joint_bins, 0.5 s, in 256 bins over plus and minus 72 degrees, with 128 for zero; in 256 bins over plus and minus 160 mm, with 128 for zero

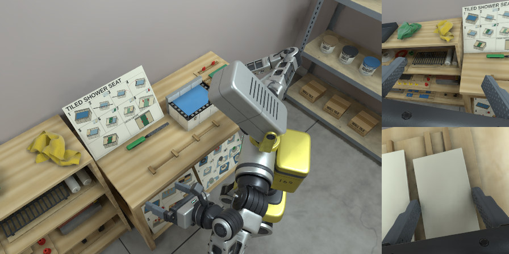R joints 79 110 -108 121 -123 86 140, 169 -557 36, -25 -43 -87, -86 51 0, 74. L joints 27 67 52 142 -81 99 6, 297 304 430, 89 -28 -37, -42 -81 -41, 110. Torso joints 445. Base. Camera 143 596 1196, 15 -57 -80, -96 -26 0

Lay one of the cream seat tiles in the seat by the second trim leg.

137 133 152 141 137 152 105 149 128 128 128 128 128 128 128 255 128 128 128 128
